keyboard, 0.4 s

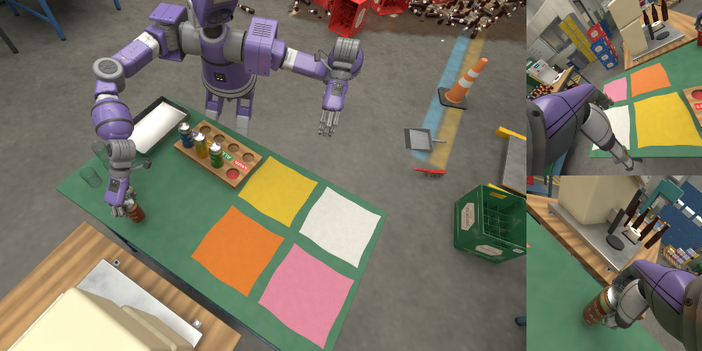R -418 926 428, 0 100 0, -31 0 -95, 45, tips 15 13 124, 24 74 125, 7 72 125, -10 40 59. L 252 696 669, 0 100 0, 18 0 98, 96, tips 15 12 123, 21 -106 124, 4 -106 125, -13 -107 122. Base. Camera 1035, 5 85 53, 100 -6 0

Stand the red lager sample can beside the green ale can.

R> d15 r47 w6 x14 ring 0 1 -1
